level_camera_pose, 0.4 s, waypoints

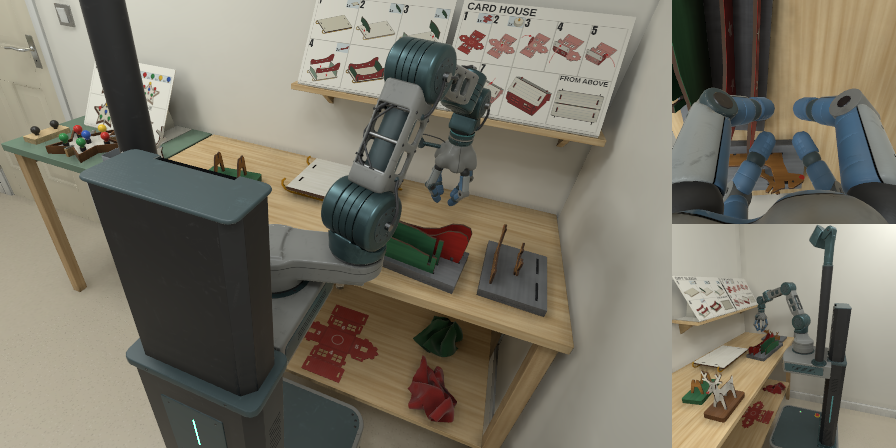R 333 519 918, 2 100 7, 92 -4 38, 34, tips 0 -27 157, 26 0 158, 0 26 157, -27 0 157. Base. Camera 1487, 4 57 82, 100 -6 0
R583630480502600507592496538034t500500500i500500500m500500500r500500500 B500500500

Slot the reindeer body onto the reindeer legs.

R620632462501600500594499535034t500499500i501500500
